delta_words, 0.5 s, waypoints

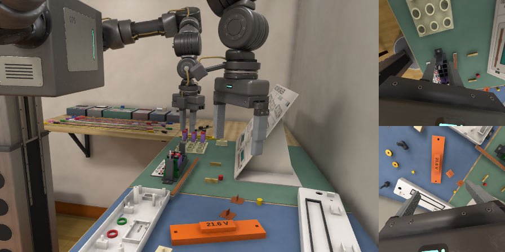R 97 144 509, 0 100 -1, -47 1 88, 110. L 0 222 918, 0 100 0, 80 0 -60, 30. Camera 337, 1 23 97, 100 -3 0

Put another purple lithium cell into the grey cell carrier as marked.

R near 1 L right 25 down 21 away 157 ccw 26
